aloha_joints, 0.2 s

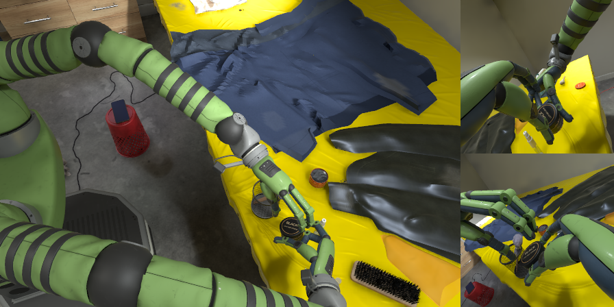R joints 28 60 -10 47 -124 -83 129, 723 -406 129, -27 79 -56, 94 34 3, 32, tips 13 11 147, 14 79 144, 7 37 67. L joints -28 75 13 53 -106 -19 70, 724 -386 174, 20 -55 -81, -34 74 -58, 81, tips 15 7 144, 23 -89 144, 7 -89 144. Torso joints 405. Camera 500 -628 889, 18 53 -83, 94 -33 -1
[-0.483, 1.315, 0.219, 0.934, -1.856, -0.326, 1.225, 0.69, 0.015, 0.007, 0.144, 0.023, -0.089, 0.144, 0.007, -0.089, 0.144, 0.482, 1.056, -0.177, 0.822, -2.164, -1.449, 2.251, 0.27, 0.013, 0.011, 0.147, 0.014, 0.079, 0.144, 0.007, 0.037, 0.067, 0.405]

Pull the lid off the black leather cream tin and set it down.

[-0.474, 1.369, 0.236, 0.892, -1.838, -0.332, 1.187, 0.65, 0.015, 0.003, 0.145, 0.023, -0.085, 0.144, 0.006, -0.087, 0.144, 0.483, 1.055, -0.177, 0.822, -2.164, -1.449, 2.251, 0.14, 0.014, 0.043, 0.147, 0.018, 0.038, 0.130, 0.007, 0.036, 0.066, 0.405]
